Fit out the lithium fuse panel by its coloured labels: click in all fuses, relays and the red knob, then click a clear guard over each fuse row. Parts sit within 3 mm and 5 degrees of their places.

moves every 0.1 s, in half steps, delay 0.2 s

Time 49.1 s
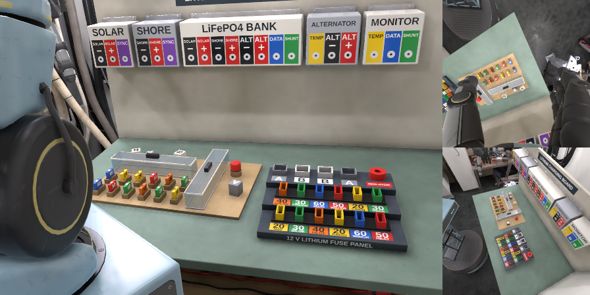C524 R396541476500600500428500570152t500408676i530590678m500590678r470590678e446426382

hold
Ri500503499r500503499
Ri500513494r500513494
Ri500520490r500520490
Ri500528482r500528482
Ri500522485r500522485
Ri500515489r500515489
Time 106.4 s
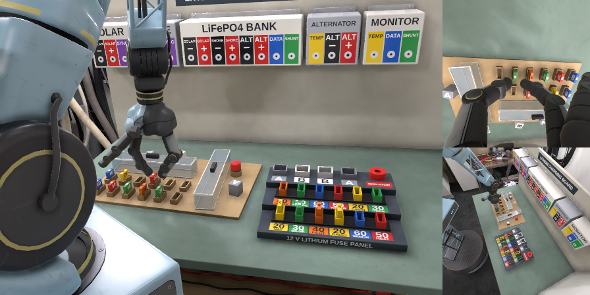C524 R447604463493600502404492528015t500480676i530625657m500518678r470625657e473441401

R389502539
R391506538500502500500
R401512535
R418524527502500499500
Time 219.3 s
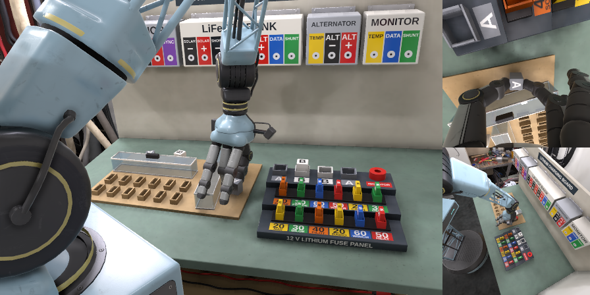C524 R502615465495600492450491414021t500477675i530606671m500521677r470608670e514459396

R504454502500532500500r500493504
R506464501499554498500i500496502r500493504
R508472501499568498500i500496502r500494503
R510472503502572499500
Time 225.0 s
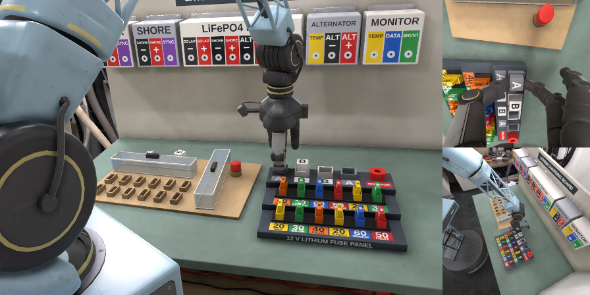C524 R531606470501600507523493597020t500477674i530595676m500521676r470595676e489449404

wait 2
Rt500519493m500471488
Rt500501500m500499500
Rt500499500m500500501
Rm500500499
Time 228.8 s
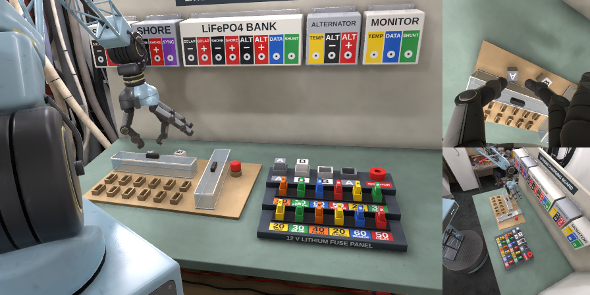C524 R437608518509600501599491510035t500469676i530625657m500528678r470624657e413468428

hold
hold
hold
hold
hold
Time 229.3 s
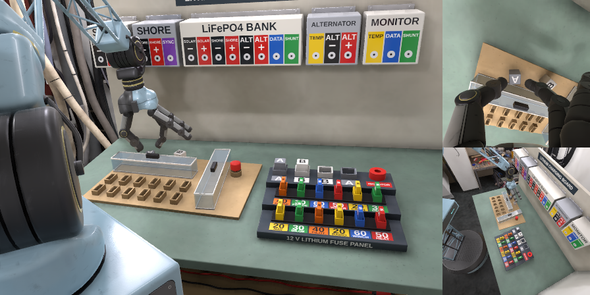C524 R437610518509600500599491508035t500469676i530625657m500528678r470624657e412470429

R500512497501502502500
R499522496500504500500
R499528496
R496524498
R499518498
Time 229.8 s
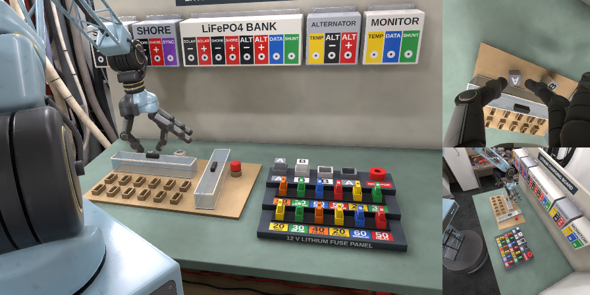C524 R437613518509600500599491506035t500469676i530625657m500528678r470624657e412471430

R502512499t500502500m500498500
Rt500505500m500495500
R500502500
Rt500505500m500495500
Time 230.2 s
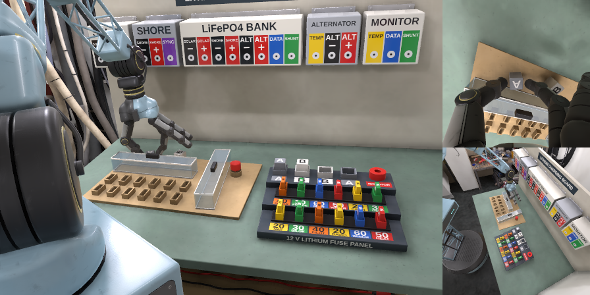C524 R437617518509600500599491506034t500470676i530625657m500527678r470624657e411473431

Rt500505500m500495500
Rt500501500m500499500
Rt500514495i500498502m500479492r500497503
Rt500527487i500495505m500459478r500493506
Rt500537480i500491508m500447465
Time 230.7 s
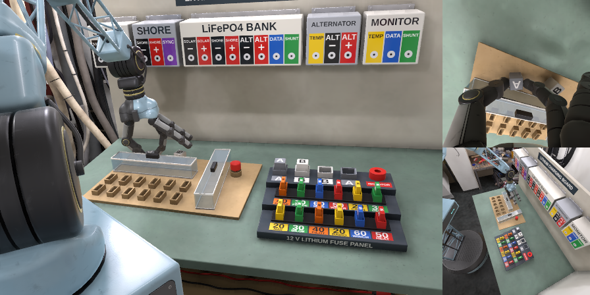C524 R436617518509600500599491506025t500475676i530625657m500523678r470624657e411474432

Ri500491507r500492506
Rt500536481i500492506m500448466r500492506
Ri500492506r500492506
R500498500i500492505m500447466r500492505
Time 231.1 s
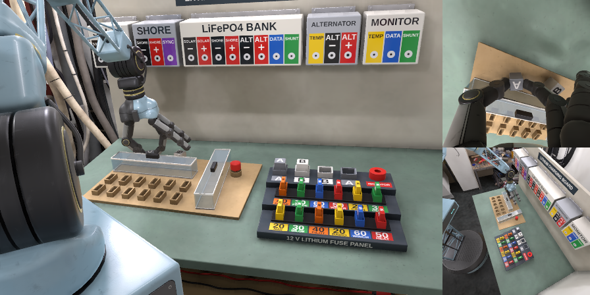C524 R436617518509600500599491506021t500477675i530616665m500521677r470616664e411474432

R500488500i500492505r500492505
R502476499r500492505
R508456497i500493504r500492505
R515442494r500492504
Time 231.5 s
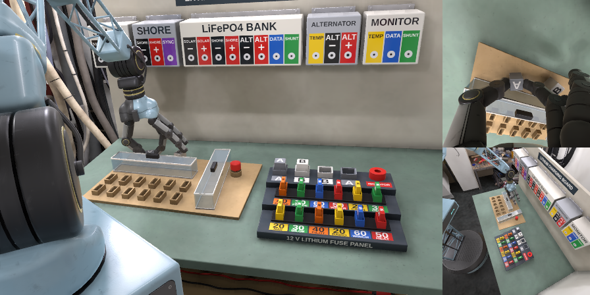C524 R436616518509600500599491506021t500477675i530607670m500521677r470608670e411473431

R536430485501492502500
R556430475500482500500i500496502
R579438465500464500500r500496501
R590452460498446501500
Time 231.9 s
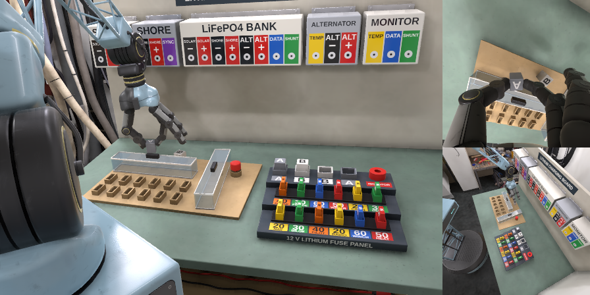C524 R441604516509600501599491510021t500477675i530601674m500521677r470598675e416463425

R600466457498436501500i500498501
R603476457498434501500
R602484456498434501500
R603490454498434501500
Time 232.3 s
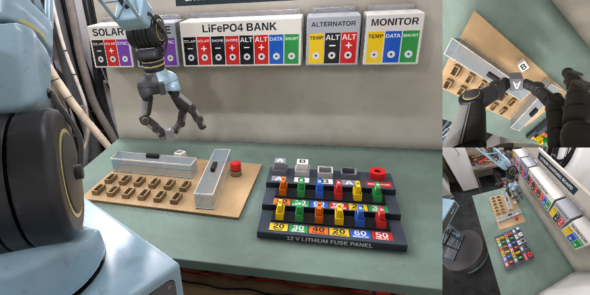C524 R457596509508600504591492540021t500477675i530598675m500521677r470594676e428454420

R603494454498436501500
R599496455498438501500e586482475
R599498458498438501500e585486476
R599500458498438501500
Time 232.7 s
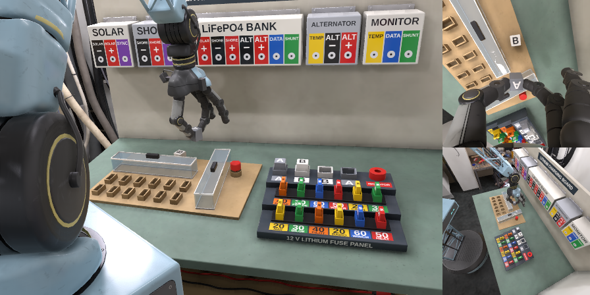C524 R480593499504600506559492580021t500477675i530598676m500521677r470594676e452446413

R600500457498438501500
R600500457498438501500
R599500458500436500500
R599500458500436500500
